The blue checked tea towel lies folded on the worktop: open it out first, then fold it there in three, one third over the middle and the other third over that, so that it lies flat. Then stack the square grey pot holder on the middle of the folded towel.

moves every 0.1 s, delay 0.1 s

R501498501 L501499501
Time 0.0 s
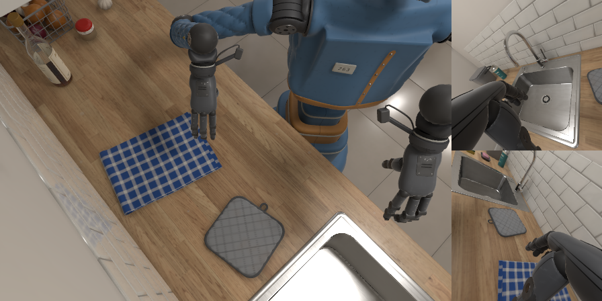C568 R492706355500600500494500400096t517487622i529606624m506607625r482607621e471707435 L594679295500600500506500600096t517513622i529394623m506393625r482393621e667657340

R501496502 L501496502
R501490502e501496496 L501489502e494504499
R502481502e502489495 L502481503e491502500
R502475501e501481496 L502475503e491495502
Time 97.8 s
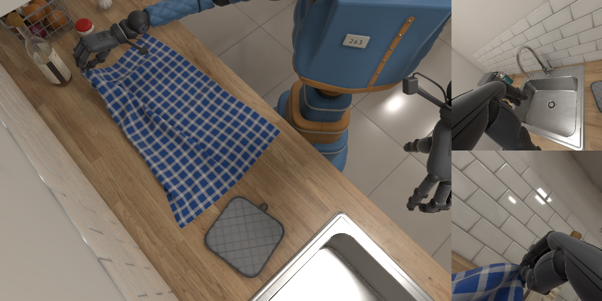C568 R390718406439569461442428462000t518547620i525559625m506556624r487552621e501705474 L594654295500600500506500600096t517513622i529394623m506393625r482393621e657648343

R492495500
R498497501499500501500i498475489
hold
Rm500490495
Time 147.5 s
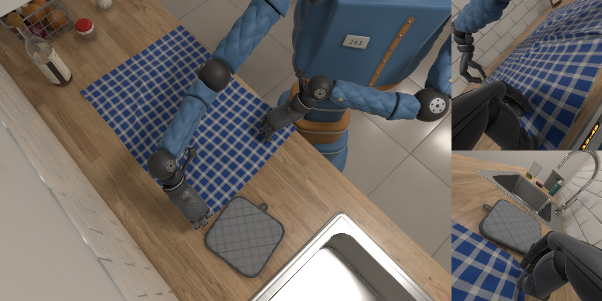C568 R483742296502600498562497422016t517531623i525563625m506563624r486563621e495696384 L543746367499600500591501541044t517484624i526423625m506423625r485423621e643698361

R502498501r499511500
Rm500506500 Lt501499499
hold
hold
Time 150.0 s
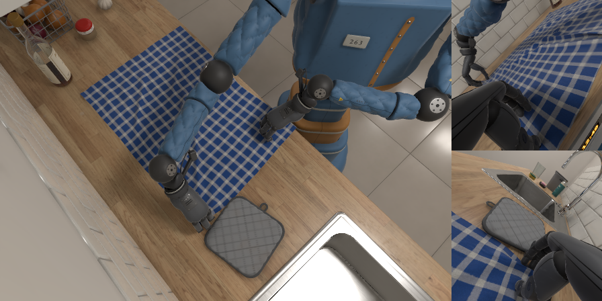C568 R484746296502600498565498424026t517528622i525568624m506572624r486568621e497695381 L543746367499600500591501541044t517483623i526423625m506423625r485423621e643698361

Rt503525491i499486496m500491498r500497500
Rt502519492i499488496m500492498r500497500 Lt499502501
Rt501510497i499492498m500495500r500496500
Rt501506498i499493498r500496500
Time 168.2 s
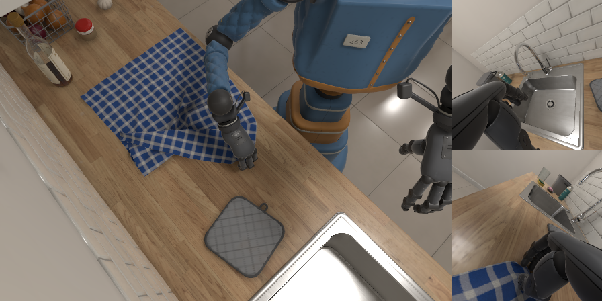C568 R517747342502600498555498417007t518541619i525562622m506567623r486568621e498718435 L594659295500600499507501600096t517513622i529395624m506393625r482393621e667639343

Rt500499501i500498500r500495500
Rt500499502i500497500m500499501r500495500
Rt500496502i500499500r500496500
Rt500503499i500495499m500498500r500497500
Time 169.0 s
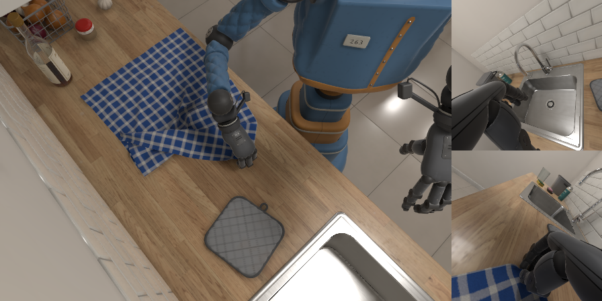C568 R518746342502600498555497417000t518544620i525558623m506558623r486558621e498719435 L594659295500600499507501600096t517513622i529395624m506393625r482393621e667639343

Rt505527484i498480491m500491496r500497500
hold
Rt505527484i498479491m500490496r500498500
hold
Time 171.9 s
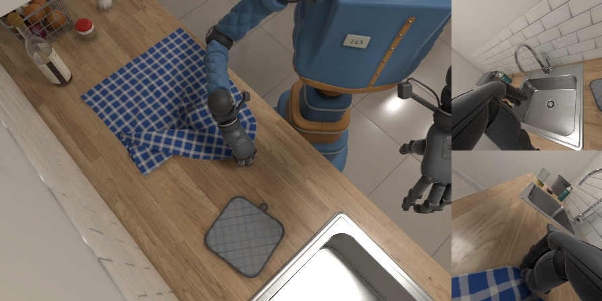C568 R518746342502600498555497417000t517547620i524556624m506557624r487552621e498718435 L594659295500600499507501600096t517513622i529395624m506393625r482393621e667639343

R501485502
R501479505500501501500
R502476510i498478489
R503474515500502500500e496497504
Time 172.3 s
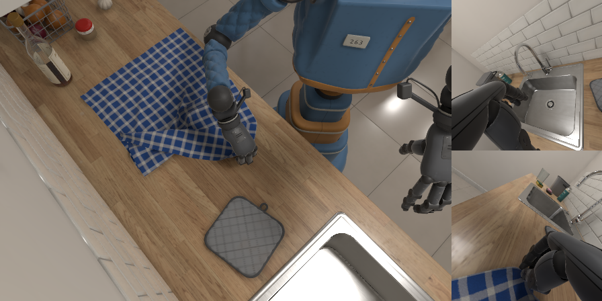C568 R517741343501600498555498416000t517547620i524556624m506557624r487552621e496717435 L594659295500600499507501600096t517513622i529395624m506393625r482393621e667639343

R503473517500502500500e496497505
R502478514e496496503
R502484510501501500500
R502491506
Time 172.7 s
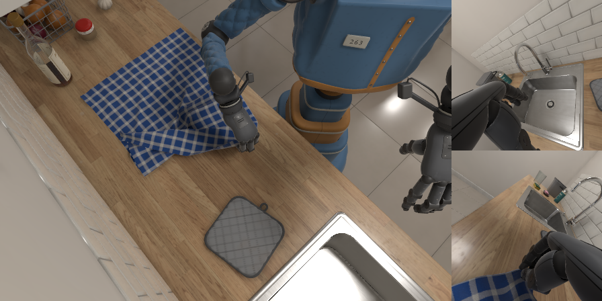C568 R518731349501600498553498415000t516547620i524555624m506557624r487552621e494716437 L594659295500600499507501600096t517513622i529395624m506393625r482393621e667639343

hold
hold
hold
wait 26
R500492511500501500500
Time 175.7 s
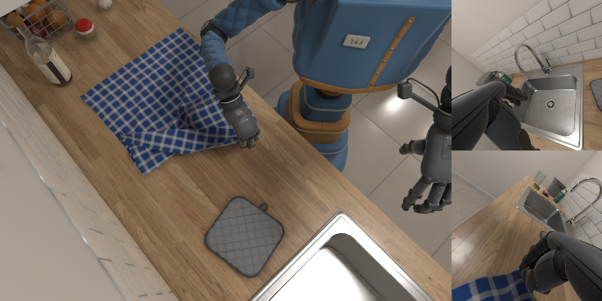C568 R518729350501600499552498415000t516547620i524555624m506557624r487552621e494715438 L594659295500600499507501600096t517513622i529395624m506393625r482393621e667639343

R499484522500502500500
R497479533500503500500
R495476540500504500500
R493476543503503496500e506498526
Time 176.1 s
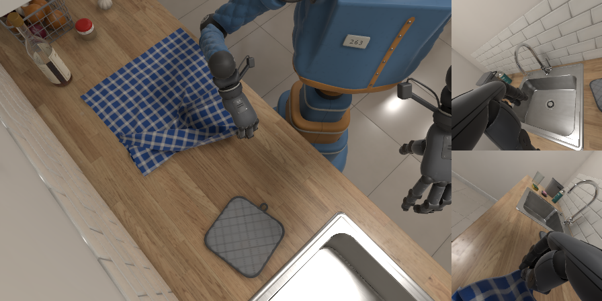C568 R517724358501600498550498413000t516547620i524555624m506557624r487552621e494714444 L594659295500600499507501600096t517513622i529395624m506393625r482393621e667639343

R490479543505502491500
R488483544505503489500
R487486546504504490500e510491537
R486491548502505491500e518492542
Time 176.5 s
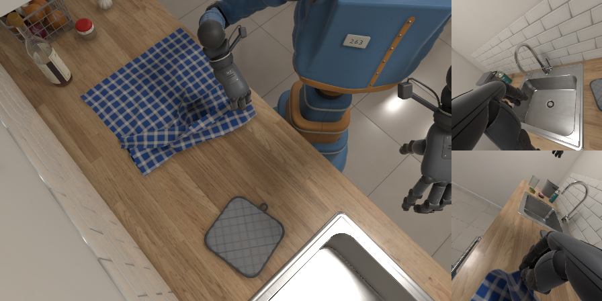C568 R513715377512599503545497411000t516547620i524555624m506557624r487552621e498713457 L594659295500600499507501600096t517513622i529395624m506393625r482393621e667639343

R486497548500507493500e529492546
R486504548498510496500e541492548
R486510547497512500500e551496542
R487516545497513503500
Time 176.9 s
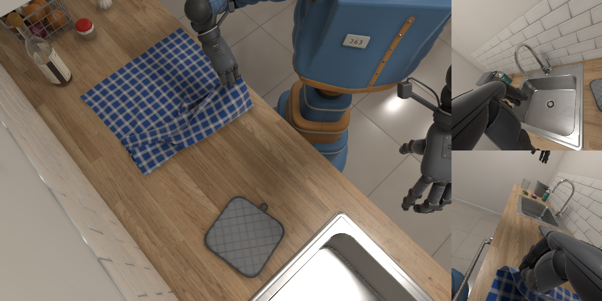C568 R507714397522598500535492407000t516547620i524555624m506557624r487552621e511710477 L594658295500600499507501600096t517513622i529395624m506393625r482393621e667639343

R488520541498513505500
R489521534500513507500
R491521528502512508500
R493522523503511508500
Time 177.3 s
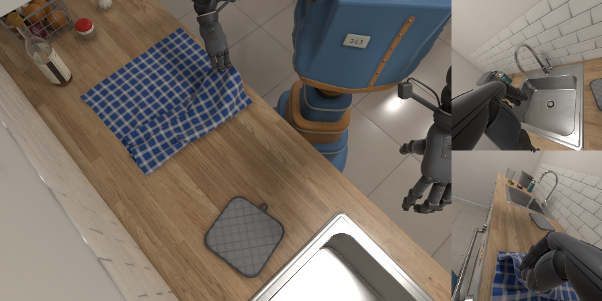C568 R501722414515599493516491402000t516547620i524555624m506557624r487552621e536710488 L594659295500600499507501600096t517513622i529395624m506393625r482393621e666639343

R493524520504510508500e532490511
R493525518504510507500e525480518
R493524518503509505500e520477518
R494521516502507503500e514481513
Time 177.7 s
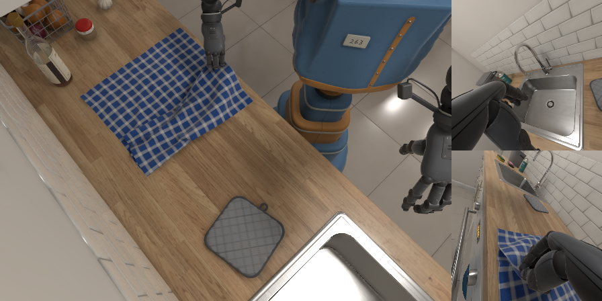C568 R497733423503600497501497400000t516547620i524555624m506557624r487552621e550706493 L594659295500600499507501600096t517513622i529395624m506393625r482393621e666639343

R496516513501505501500e508486509
R498509507e503492506
hold
hold
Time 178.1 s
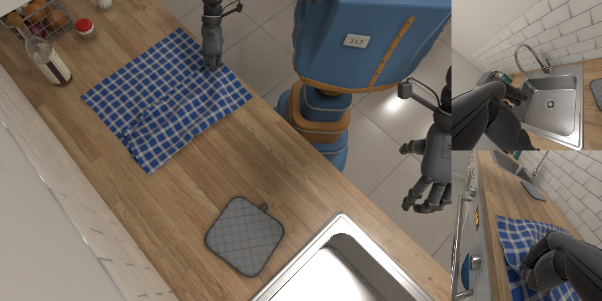C568 R495741428500600499494499400000t516547620i524555624m506557624r487552621e554700497 L594659295500600499507501600096t517513622i529395624m506393625r482393621e666639343

hold
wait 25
Rm500487494
Rt505521489i499485493m500491496r500502500
Rt502502498i500497498m500498498r499507500
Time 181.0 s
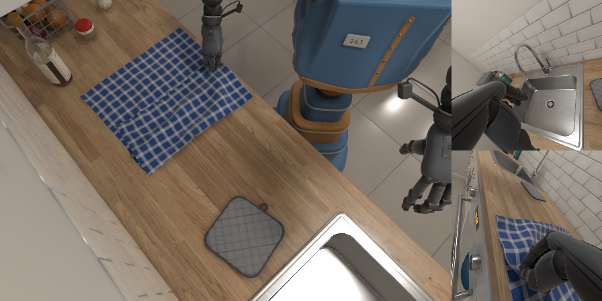C568 R495741428500600499494499400000t516547620i524555624m506557624r487552621e554699497 L594659295500600499507501600096t517513622i529395624m506393625r482393621e666639343

Rt501487503i501506501m500504500r499508500
Rt501483504i501508501m500505500r499509500
Rt501483504i501507501m500505501
Rt500493501i500503500m500502500
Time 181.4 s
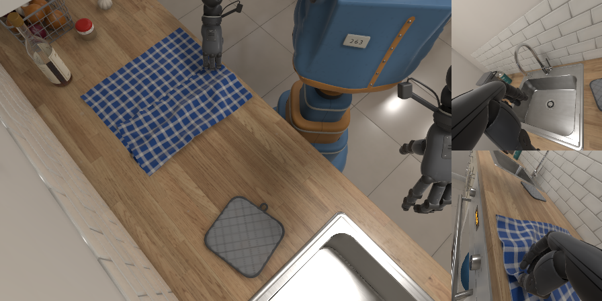C568 R495741428500600499494499400011t517534623i525561625m506562624r486561621e554699497 L594659295500600499507501600096t517513622i529395624m506393625r482393621e666639343

Rt500499500
Rt500500499i500501500m500501500r500502500
Rt500494500i501506500m500507500r499507500
Ri501507500
Rm500505500
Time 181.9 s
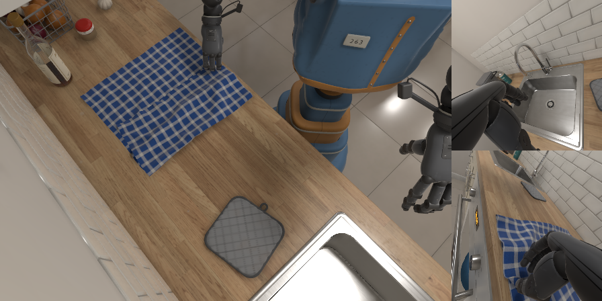C568 R495741428500600499494499400023t517527624i525567625m506567624r486567621e554699497 L594659295500600499507501600096t517513622i529395624m506393625r482393621e666639343

Ri500502500
hold
R501497501t500498500i500501500m500501500r500501500
R501488501e494486510
R500476500t500498500i500501500m500502500r500502500e486470520
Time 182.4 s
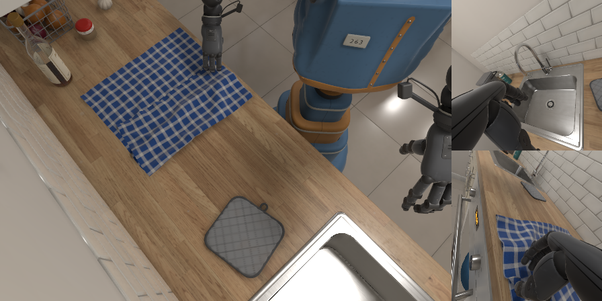C568 R495741428500600499494499400030t517524624i526570625m506570624r485570621e554699497 L594659295500600499507501600096t517513622i529395624m506393625r482393621e666639343

R499467494498501498500t500495500i500505500m500505500r500505500e478471517
R497466486497502496500t500498500i500502500m500502500r500502500e476495503
R493477472497506494500t500494500i501506500m500506500r499506500e471527484
R489490458498511492500t500498500i500501500m500502500r500502500e464547468
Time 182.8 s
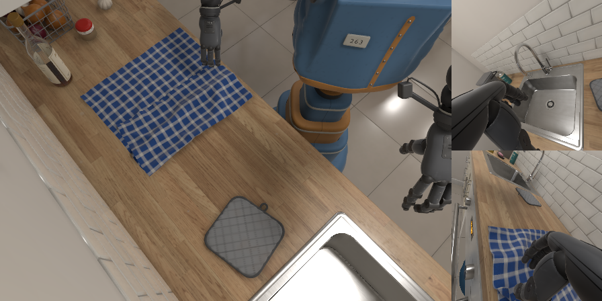C568 R494728425503600497492497400037t517520624i526574625m506574624r485574621e546691502 L594659295500600499507501600096t517513622i529395624m506393625r482393621e666639343

R486498451501515493500t500493500i501506500m500506500r499506500e457542464
R487501451503516495500t500499500i500501500m500501500r500501500e455528467
R491503460503514497500t500494500i501506500m500506500r499506500
R494503470503512500500t500499500i500501500m500501500r500501500
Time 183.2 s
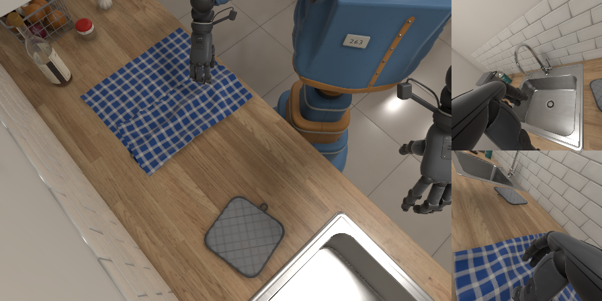C568 R489727405512599496472500404047t517515624i526578625m506579625r485579621e528707489 L594659295500600499507501600096t517513622i529395624m506393625r482393621e666639343

R496503475503511501500t500494500i501506500m500506500r499506500
R496504475503510501500t500489500i501510500m500510500r499510500
R496505475502511503500t500484500i501515500m500515500r499515500
R496506476501512505500t500483499i502516500m500517500r499516500
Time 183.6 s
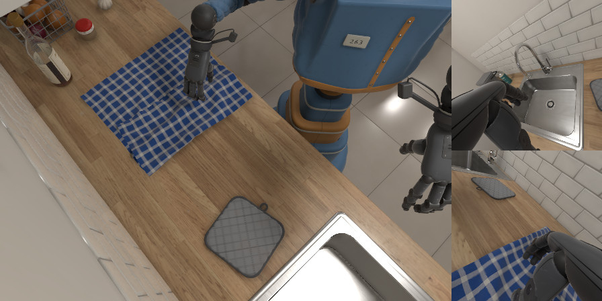C568 R486729392512599499457504410060t517509624i527585625m506585625r484586621e518712479 L594659295500600499507501600096t517513622i529395624m506393625r482393621e667639343

R497506477501512506500i501511500
R497506476501512506500
R497506476500511505500
R497507477500510504500r500501500
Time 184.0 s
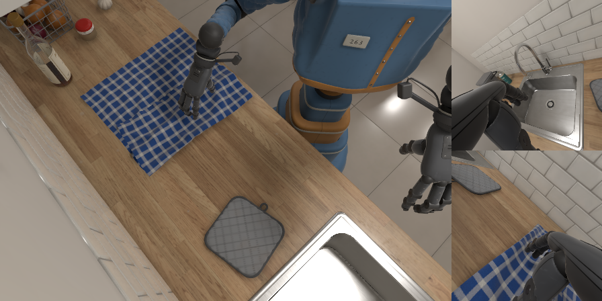C568 R483732381504600500441502420093t516492623i529602625m506602625r483601621e514717469 L594659295500600499507501600096t517513622i529395624m506393625r482393621e666639343

R497507478500510503500
R497508478499510503500
R497514481499508502500
R498521486499506501500
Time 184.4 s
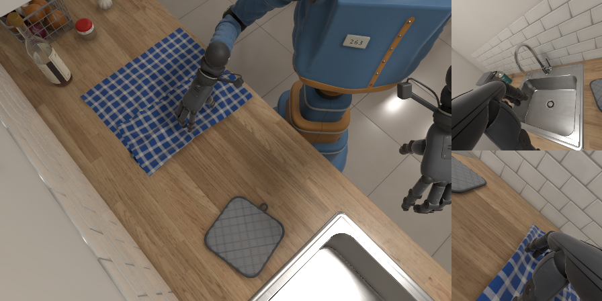C568 R481736371499600499429499430094t516492623i529602625m506602625r482602621e512722458 L594659295500600499507501600096t517513622i529395624m506393625r482393621e666639343

R500521493
R501516498500501500500
R501508501
R501502501
